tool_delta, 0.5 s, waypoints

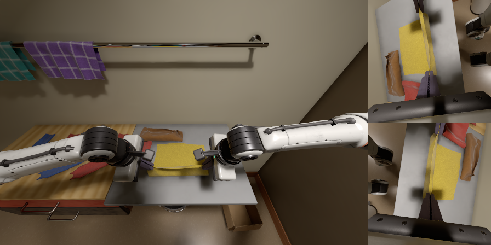R 86 453 246, -17 94 30, -1 -31 95, 2. L -135 453 243, 17 94 30, 1 31 -95, 2. Base. Head 0 42. Camera 1303, 0 67 74, 100 0 0

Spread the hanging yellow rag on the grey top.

R496455524505500501498 L496545524494500499499 B500500500
